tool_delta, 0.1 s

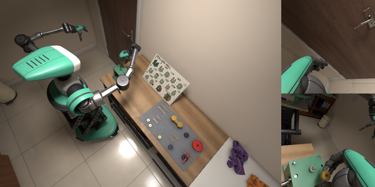R -85 965 825, 0 100 0, -98 0 18, 18, tips 15 30 124, 24 63 125, 6 62 125, -10 43 56, -22 42 51. L -492 931 1111, 7 98 20, -34 21 -92, 96, tips 15 12 123, 21 -106 124, 4 -106 125, -13 -107 122, -28 -104 102. Base. Camera 1187, 7 88 46, 100 -7 0

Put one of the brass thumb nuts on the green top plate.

R502499500500500500485t500510497i499496499m500495498r500500500l500500500 L501501499500500500500 B501533501
